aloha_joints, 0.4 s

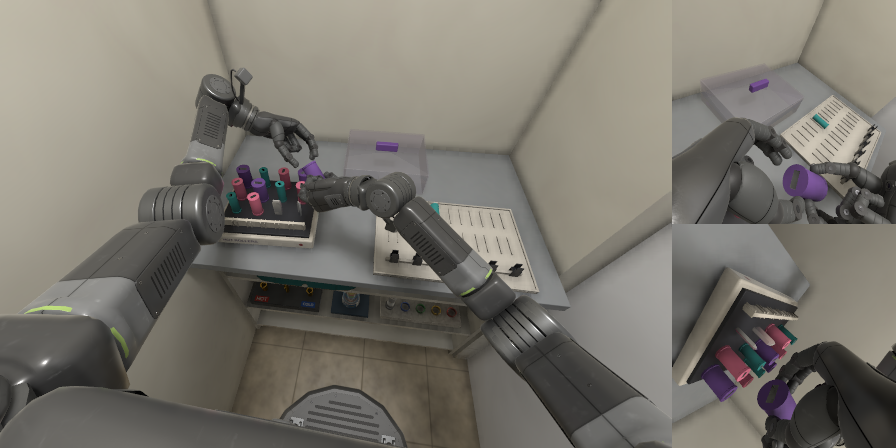R joints 43 7 -50 86 54 -44 -117, 551 133 183, 87 44 -24, -50 78 -38, 31, tips 15 23 124, 24 70 125, 6 70 125, -10 42 56, -22 42 51. L joints 63 11 8 36 53 -101 -12, 589 176 220, -50 -62 -60, -84 51 17, 44, tips 15 -18 124, 23 -77 125, 6 -77 125, -10 -41 66, -21 -39 59. Torso joints 396. Base. Head 9 51. Camera 68 14 642, 62 10 -78, 16 -99 0
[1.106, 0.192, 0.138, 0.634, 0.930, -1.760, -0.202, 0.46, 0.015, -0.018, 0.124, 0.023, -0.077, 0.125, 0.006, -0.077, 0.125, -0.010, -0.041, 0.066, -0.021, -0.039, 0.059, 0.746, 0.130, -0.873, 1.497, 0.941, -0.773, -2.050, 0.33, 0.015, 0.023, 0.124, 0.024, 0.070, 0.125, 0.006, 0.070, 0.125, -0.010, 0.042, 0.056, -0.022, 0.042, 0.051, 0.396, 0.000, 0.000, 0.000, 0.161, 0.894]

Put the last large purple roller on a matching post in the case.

[1.045, 0.169, 0.147, 0.708, 0.940, -1.769, -0.179, 0.44, 0.015, -0.018, 0.124, 0.024, -0.075, 0.125, 0.006, -0.075, 0.126, -0.010, -0.041, 0.066, -0.021, -0.039, 0.059, 0.746, 0.130, -0.873, 1.498, 0.941, -0.773, -2.050, 0.18, 0.017, 0.048, 0.116, 0.022, 0.056, 0.121, 0.006, 0.059, 0.121, -0.011, 0.043, 0.056, -0.022, 0.042, 0.051, 0.396, 0.000, 0.000, 0.000, 0.158, 0.894]
